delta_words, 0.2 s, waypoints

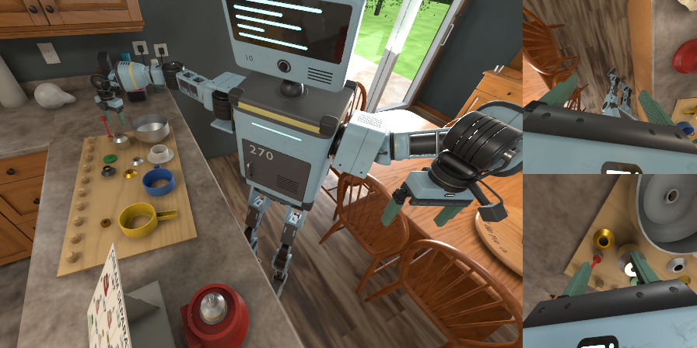R -668 676 1037, -4 100 -2, 94 4 -33, 70. L 352 411 311, 0 100 0, -100 0 -2, 110. Base. Camera 797, 4 69 72, 100 -6 0

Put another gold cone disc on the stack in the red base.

R left 2 down 20 away 8 cw 15 tipright 2 open 1 L left 5 up 2 away 3 tipaway 0 B500500500
